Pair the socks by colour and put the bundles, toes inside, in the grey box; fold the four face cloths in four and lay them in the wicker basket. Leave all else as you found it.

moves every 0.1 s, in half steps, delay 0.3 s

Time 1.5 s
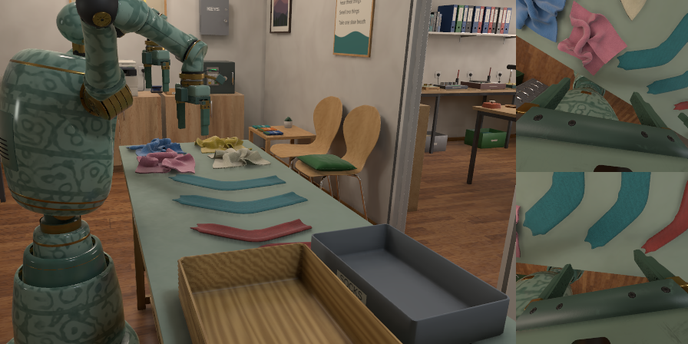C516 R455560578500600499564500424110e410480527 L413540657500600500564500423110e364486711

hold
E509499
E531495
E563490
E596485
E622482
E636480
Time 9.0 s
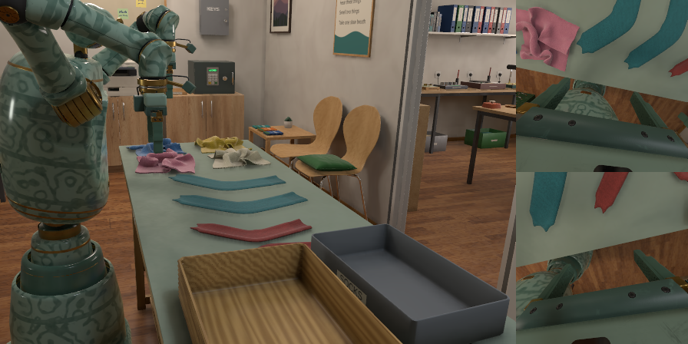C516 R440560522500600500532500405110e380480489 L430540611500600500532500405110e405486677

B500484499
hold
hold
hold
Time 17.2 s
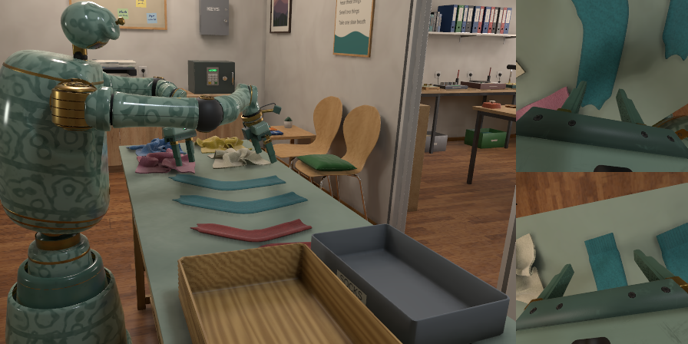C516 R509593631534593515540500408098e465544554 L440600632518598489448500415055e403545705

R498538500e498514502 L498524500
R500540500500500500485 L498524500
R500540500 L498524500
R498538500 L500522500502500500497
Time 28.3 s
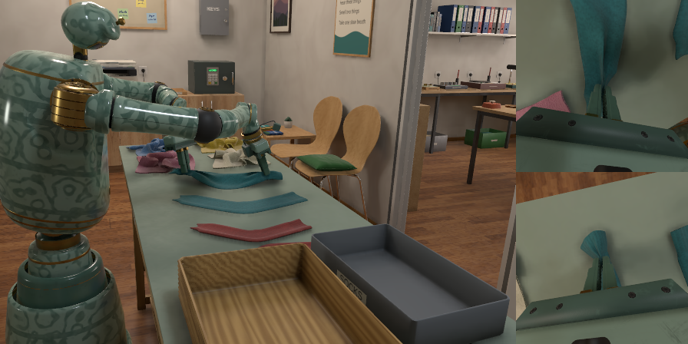C516 R509602630535593515541500409004e465548553 L440602631518598490449501414004e405545704

R505468482500498500500 L505468482
R507474478500498500500 L507472474500498500500
R507476474500496500500 L509476466500496500500
R509478466e507482468 L510478458
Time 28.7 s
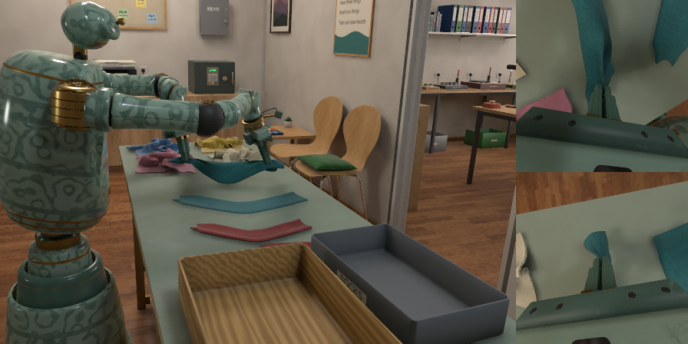C516 R510593627534593516542500409004e467544549 L441593627518598490449500414004e408538701

R510478460500498500500 L510480450498498500500
R510482458500496500500 L512482445498496500500
R510486456 L512486445500496500500e534490450
R512490455500498500500 L512490445
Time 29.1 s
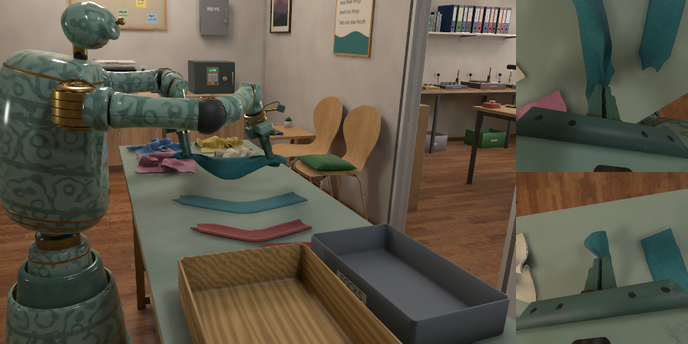C516 R512588620534593516543500410004e468541542 L444588619518598490451501413004e415533693

R512492457500496500500 L512494445500496498500
R512494459 L512496449
R512498459498498500500 L512498451
R510502460498496500500 L512500451498498500500
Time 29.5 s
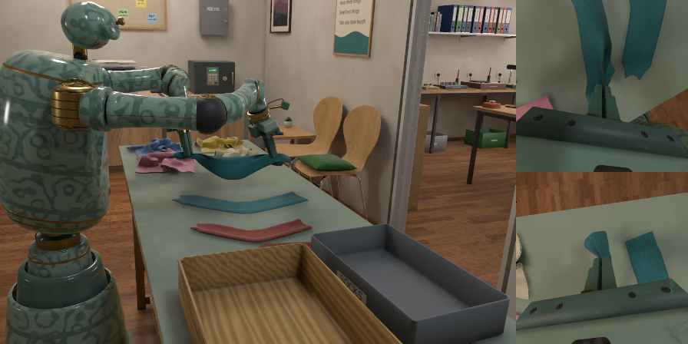C516 R515585610534593517546500411004e469541533 L446585607518598491453500412004e422530682

R510504460500496500500 L512502451498496500500
R512504459 L512504451500496500500
R512504459500498500500 L512506451500496498500
R512506457500496500500 L512506451
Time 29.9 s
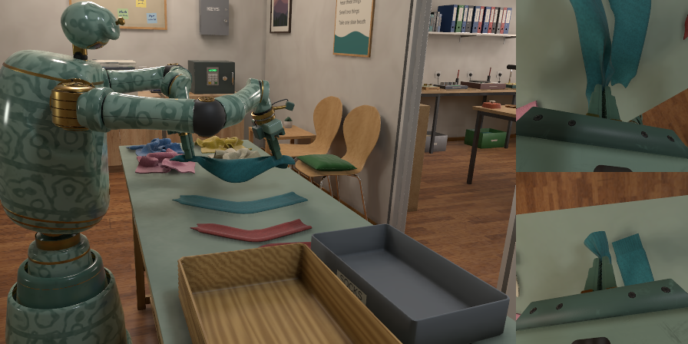C516 R517585601533593518548500412004e469542525 L449585596518598491455500411004e426530671

R512508457 L512508451500498500500e512516451
R512512457500498500500 L512512451500498500500e510516452
R512514457500496498500 L512514451498496498500e508512452
R512516457 L512516451e506514452
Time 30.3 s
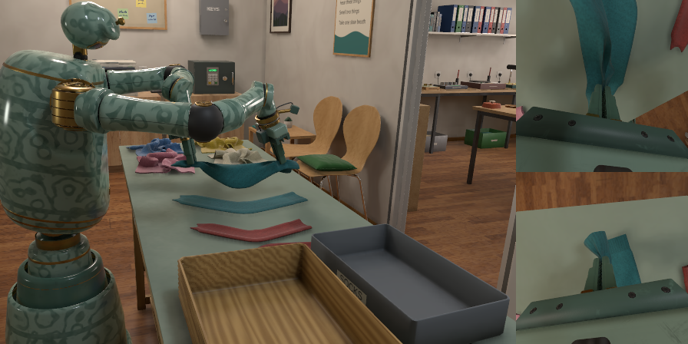C516 R520587592532593519550500413004e468543517 L452587585519598492457500410004e429531660

R510516462500498500500 L510518456500498500500
R507510476 L507510474500498500500
L502502492
hold
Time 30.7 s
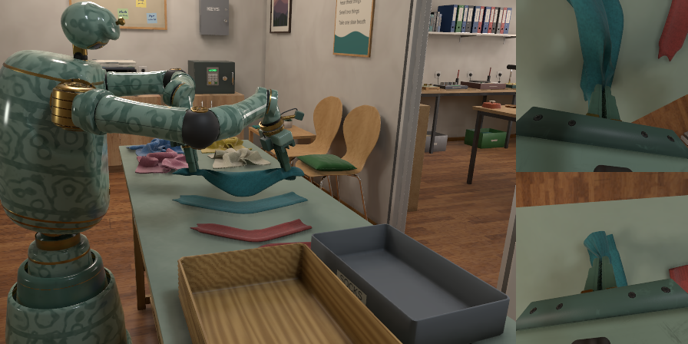C516 R523590583532593519551500414004e466546511 L455590574519598492459500409004e431534649

hold
hold
hold
R498500500
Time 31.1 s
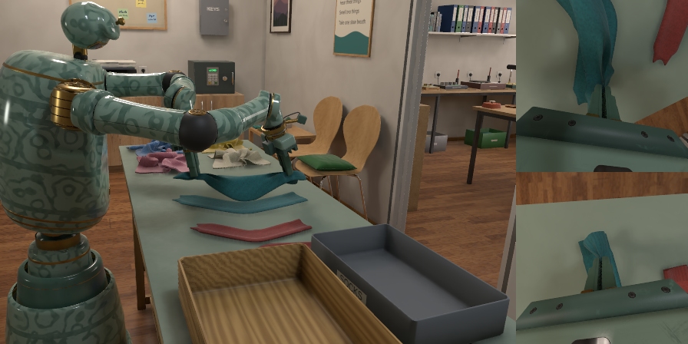C516 R524591581532593519552500414004e465546510 L456591572519598492460500409004e431534648

hold
hold
hold
hold
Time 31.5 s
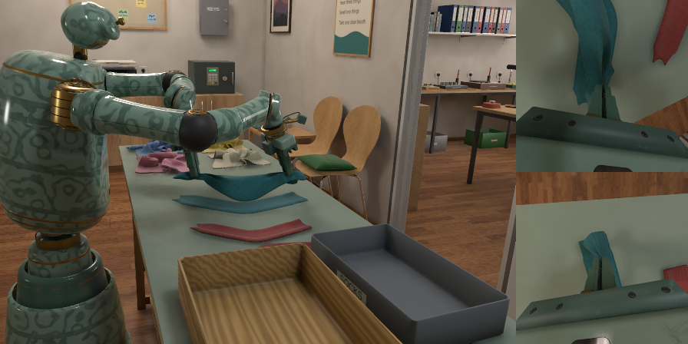C516 R524591581532593519552500414004e465546510 L456591572519598492460500409004e431534648

hold
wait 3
R500516500 L498520500
R500536500 L498540500
R500542500 L500542500
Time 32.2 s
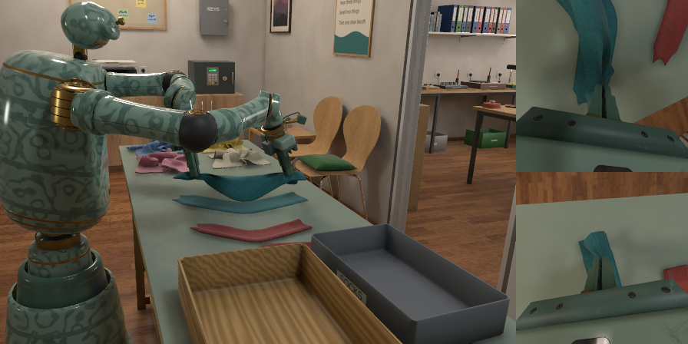C516 R524591581532593519552500414004e465546510 L456591572519598492460500409004e431534648

R500536500 L500538500
R498530500 L498532500
R498526500 L498528500
R498524502 L498524502
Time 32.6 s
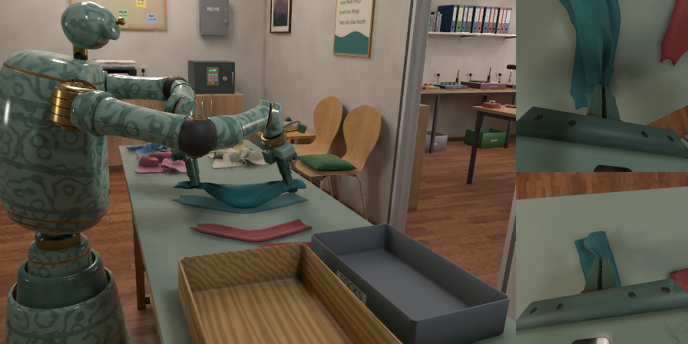C516 R524600581532593519552500414004e465550510 L456600572519598492460500408004e431540648

R496522504 L496522504
R496518506 L496520508
R496518508 L496518510
R496516510 L494516510
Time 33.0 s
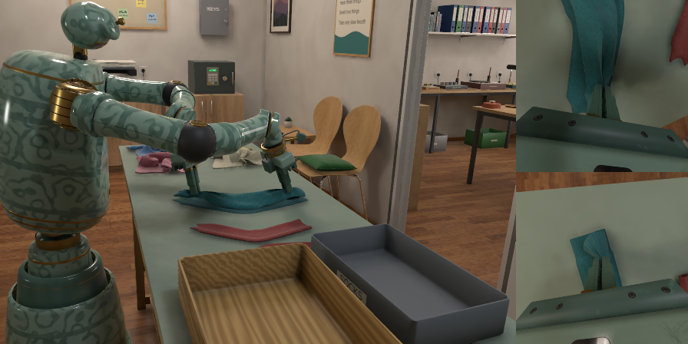C516 R524605581532593519552500414004e465553511 L455606573519598492460500409004e430543648

R497514512 L495514512
R495510512 L495510514
R495506512 L495508514
R496502506 L494504508
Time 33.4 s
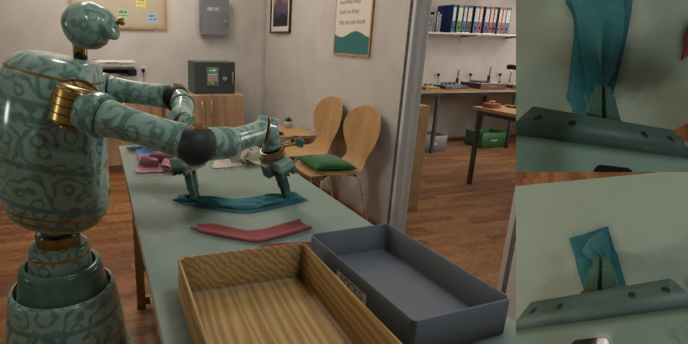C516 R523609583532593519552500414004e465555513 L455610575519598492460500409004e430546650

R498500502
hold
hold
R498500500500500500513 L500498500500500500513
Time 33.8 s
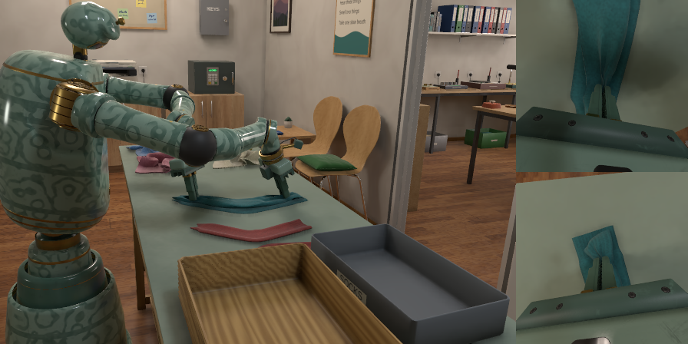C516 R523610585532593519552500414004e465555514 L454611577519598492460500408004e430546652

hold
hold
hold
R498498500500500500517 L498500500500500500517
hold
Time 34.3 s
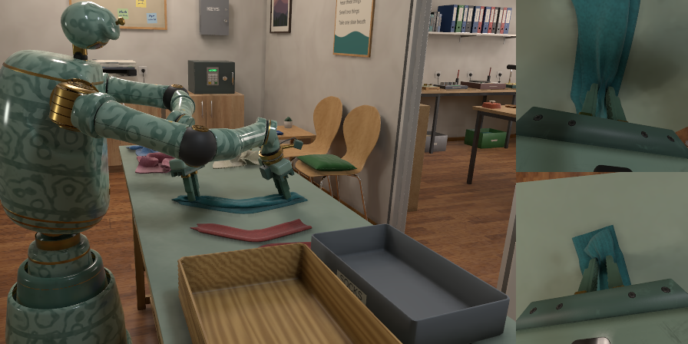C516 R522611585532593519552500414017e465556514 L454611577519598492460500409017e430546652

R500498500500500500516 L498500500500500500516
L500498500
hold
hold
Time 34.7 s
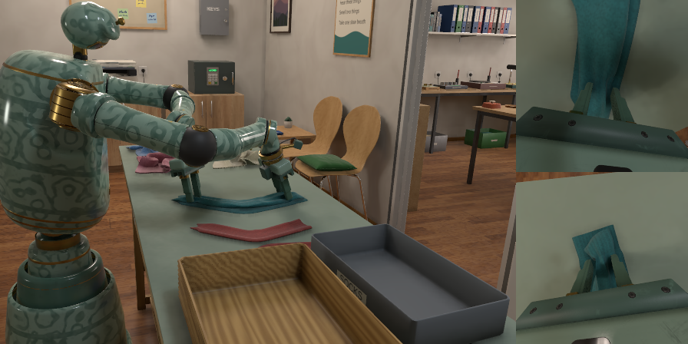C516 R522610585532593519552500414048e465556514 L454611577519598492460500409048e430546652

hold
R494456498 L498460504
R488418497500500500503 L496422508
R482418495500502500500 L493416514
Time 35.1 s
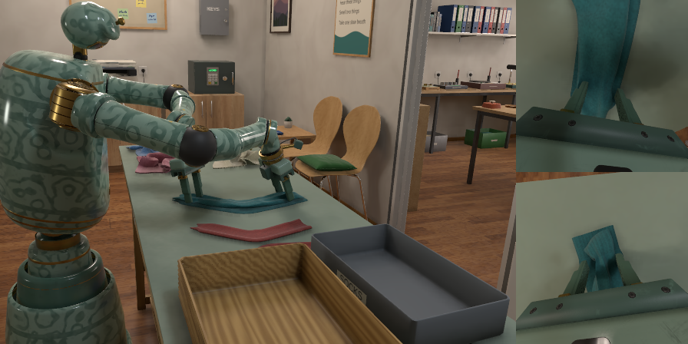C516 R522610585532593519552500414050e465555514 L454611577519598492460500408050e430546652

R478440493498508502505 L491430522500498500503e497456524
R474456491498514502500 L490442536502496502500e493462534
R468464489498518504506 L486448551502496504500
R459470486498520504500 L483452563502496504500
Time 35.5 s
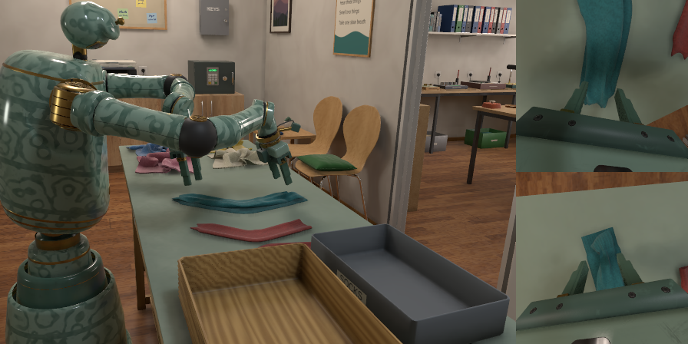C516 R519595584532593518549500413058e465548511 L453595580519598492460500408053e430535656

R453474484498522504505 L483456575502496504504
R447478482498522506500 L482462585502496504500
R443478482498520506506 L478464591502496504500
R441484481498520504500 L478466593502496504500e459482582
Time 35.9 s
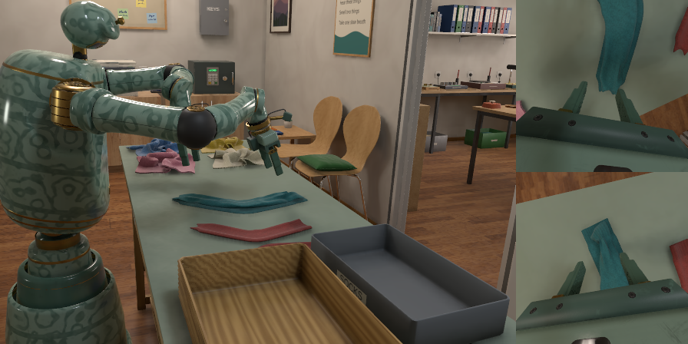C516 R511588581533594513536500407069e465543507 L450584594517598493463500407057e427527669

R439488481498522504506 L478468593502496506503
R441492481498522506500 L478472589
R439494481498520506504 L480472583502496504500
R437500485498522506500 L479474579502494506500
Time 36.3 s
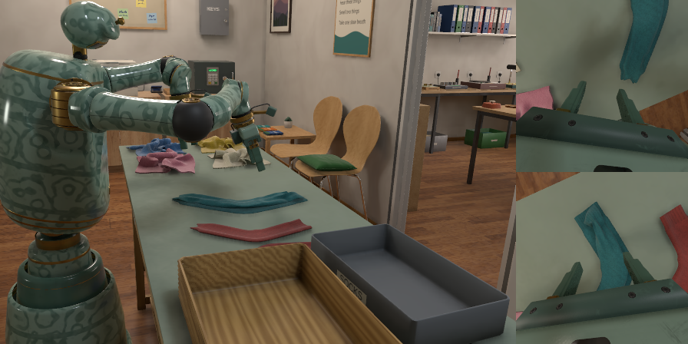C516 R499585577532594507520500402081e463538503 L446577614515599494465500406060e418523687

R435506489498524504504 L479476575502494508500
R430512497498524504500 L479478573504492508500
R424516505500524506504 L479478573504492508500e454492538
R420520511500526506500 L479478571502492510500
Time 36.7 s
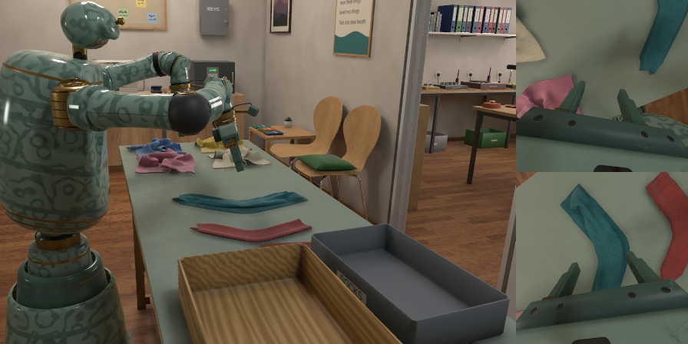C516 R485584574531595501504500400089e463534501 L441571631512599496469499405060e406519700

R417528516498526504504 L481480571502492508500
R413532522498524504500 L481482571502494508500
R411534524500524504504 L479484569502494508500
R421532523500520506500e511476570 L482488557502494506500
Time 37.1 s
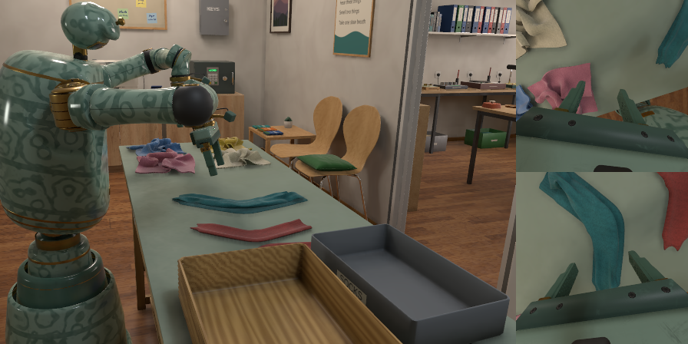C516 R468589576528596496484500401097e465530507 L437567647506600498474500403060e395518709

R431528523500516506500e498418582 L486492547502494506500
R435526521500514504500e467344616 L488492541504494506500e484500507
R460516510500510502500e454364596 L489494528e484502509
R488504501e470436541 Le490500504
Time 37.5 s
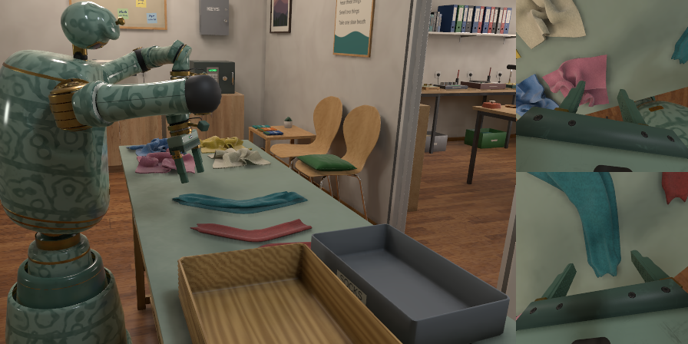C516 R451597582525596492469500405101e467521524 L434564659502600499479499402060e385518714

R498500498
hold
R500500500500500500497 L498500500
R500514502500500500500e500502510
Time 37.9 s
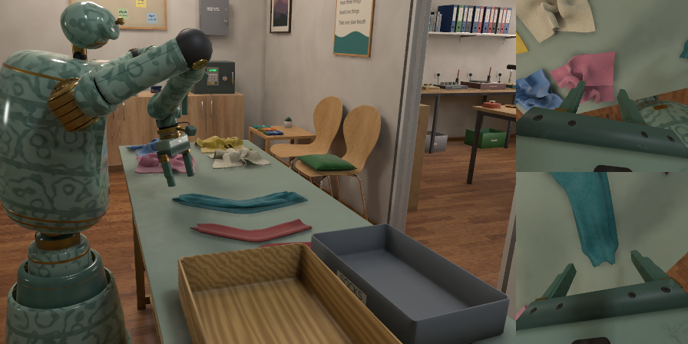C516 R446599583525596491465500406101e461503537 L433563663500600500480500402060e383518716

R502534502500500502500e499504526
R502542502e496498536
R502540502e492492540
R500532502502500502500e488492539
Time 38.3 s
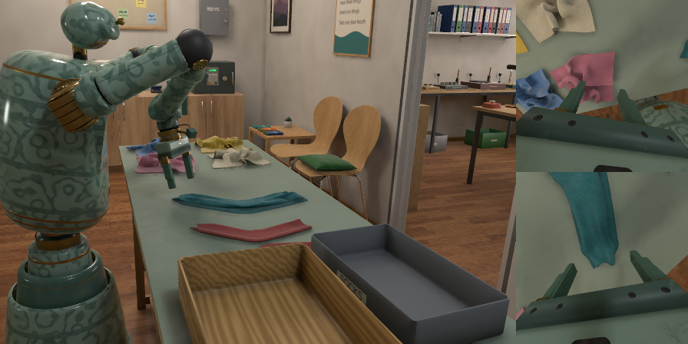C516 R447603583524597491465500406098e461503539 L432564663500600501480501402060e383518716

R500526502502500502497e486486537
R498520500500500502500e476478545
R498516500e464468556
R498512500e457466560
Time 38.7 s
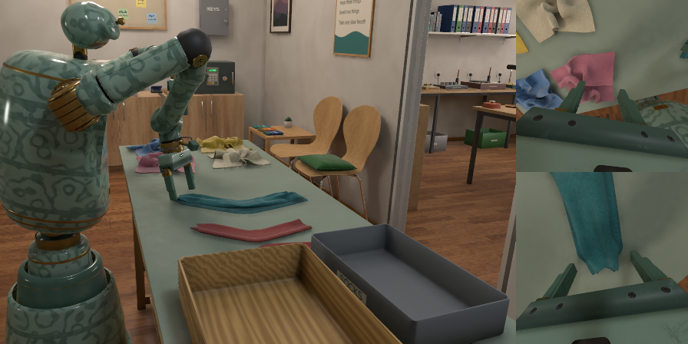C516 R447611584523597492465500406095e458501548 L433564663500600501480501402060e383518716

R498506498e456470554
R498506498e471484535
Re489498516
hold
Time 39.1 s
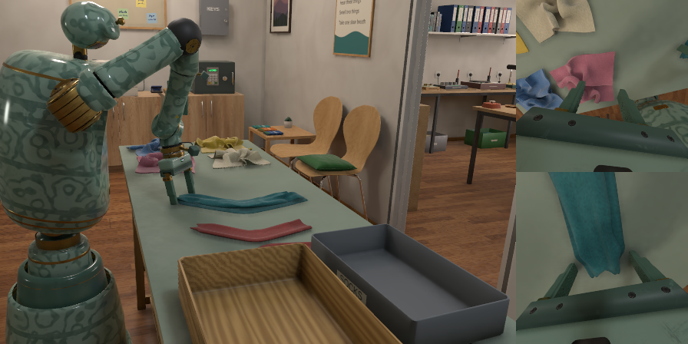C516 R448613584523597491465500406094e449494560 L432564663500600501480501402060e383518715

hold
R498506498500500500469
hold
hold
R500506498
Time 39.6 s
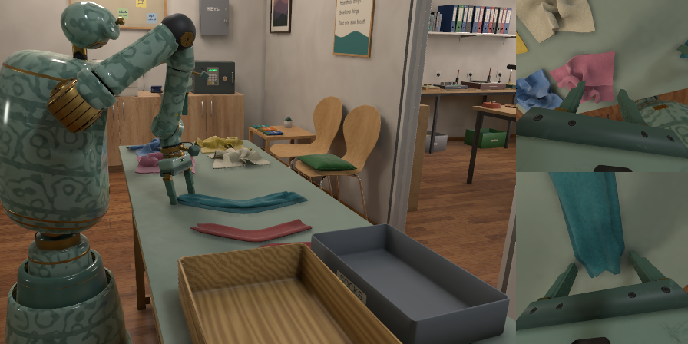C516 R448613584523597491465500406094e447493562 L432564663500600500480501402060e383518716

R500506498500500500490
R500506498500500500490
R500506498500500500490
R500506498500500500490
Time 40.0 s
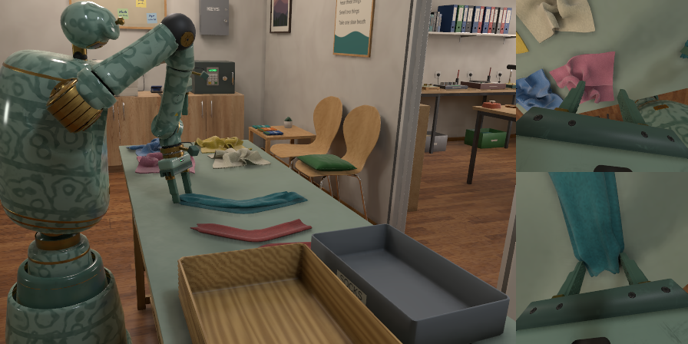C516 R447613584523597491465500406055e448493562 L432564663500600500480501402060e383518716

R500506500500500500490
R500506500500500500490
R502506500500500500496
hold
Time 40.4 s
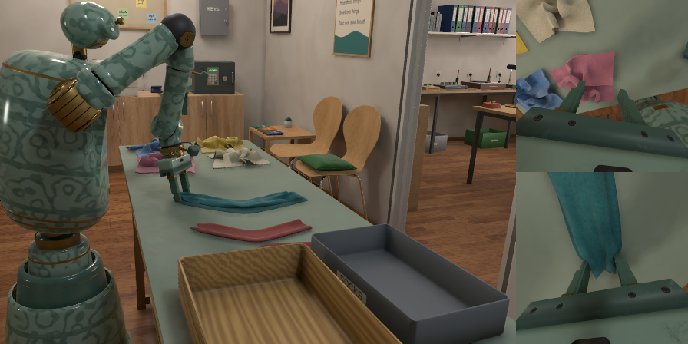C516 R447613583523597491465500406036e448493562 L432564663500600500480501402060e383518716

R502506500500500500490
R502506500500502500490
R500506500500502500490
R500506500500500500490
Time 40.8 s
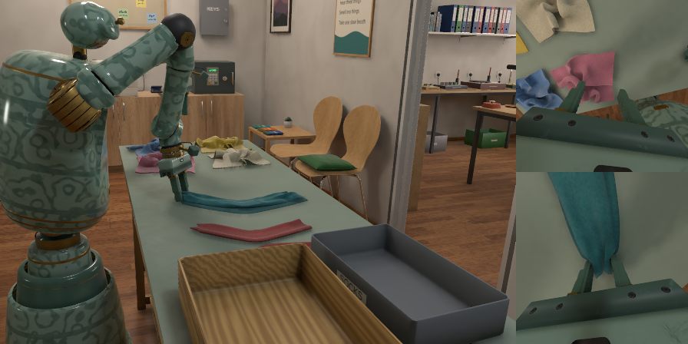C516 R447613584523597492466500406023e448493562 L432564663500600500480501402060e383518716

R500506500500500500494
R500506500500500500494
hold
hold
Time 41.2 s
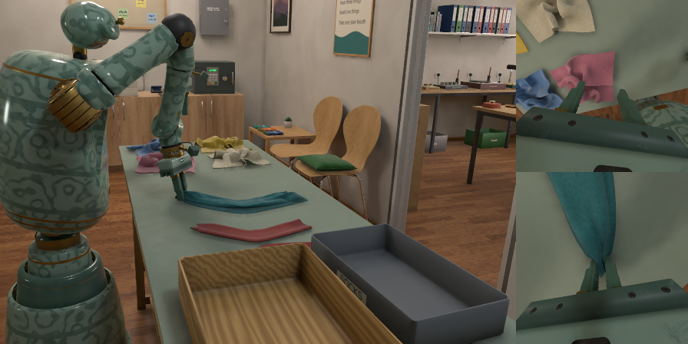C516 R447613584523597492465500406008e448493562 L432564663500600501480501402060e383518716

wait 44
R504488498504500510500
R508468498507500518500
R512458497509500520500
R514460497509500522500e530502401
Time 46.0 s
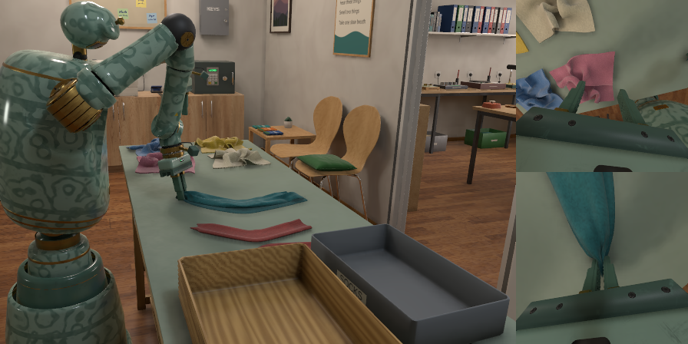C516 R448612583520598492465500406008e449492559 L432564663500600500480500402060e383518716

R518464497509500522500e537522390
R522468493509500522500e535536388
R528470491509500522500e530546397
R532472489509500522500e524554405
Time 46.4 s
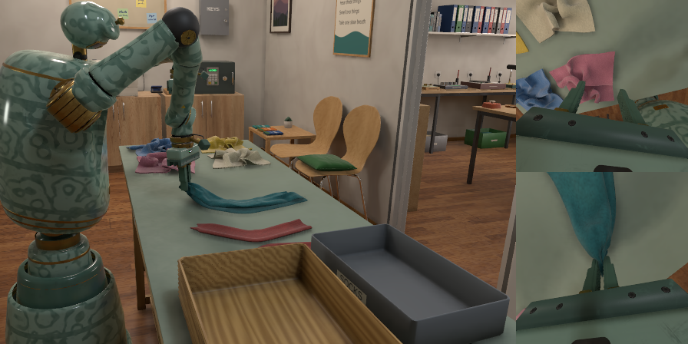C516 R451603583504600499465500406008e454492538 L432564663500600500480500402060e383518716

R534480489509498522500e518554417
R535486486509498522500e515560435
R537490486507500520500e512558443
R537494486507500520500e510558456
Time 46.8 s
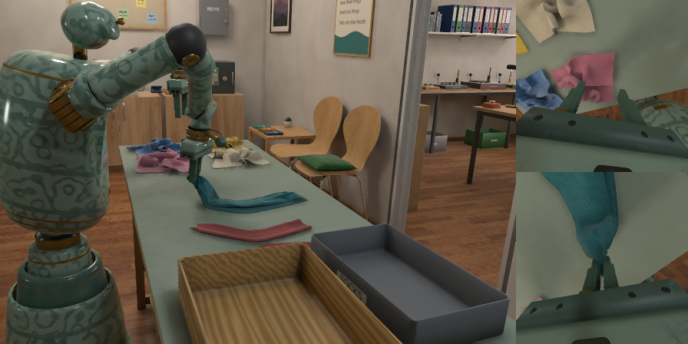C516 R457598580486599505465500406008e460503517 L432564663500600500480501402060e383518716

R539498486509500522500e509558468
R537498486509500520500e507550478
R522500491505500512500e504526490
Re502508500
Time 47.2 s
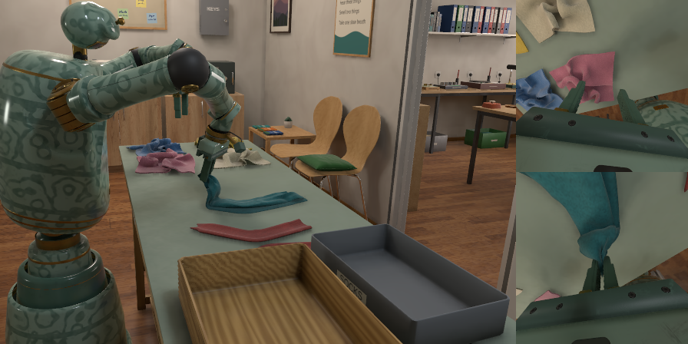C516 R465596577470595511465500406008e462516507 L432564663500600500480501402060e383518716

hold
hold
hold
hold
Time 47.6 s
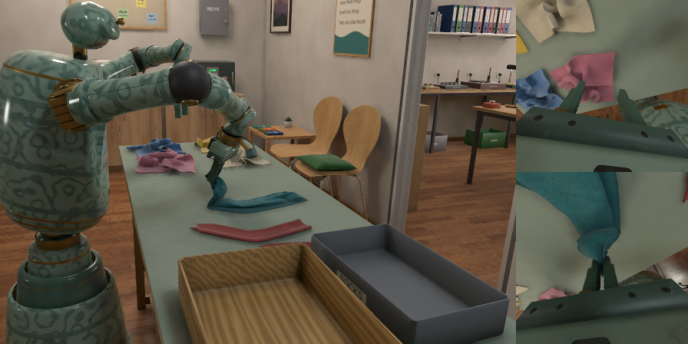C516 R468597576465593513465500406008e462519505 L432564663500600500480500402060e383518716

hold
R500498500
R506500498502500504500
R520504493505500512500e506534496
R532510489507502518500e508548496
R533514487507500520500e506550496
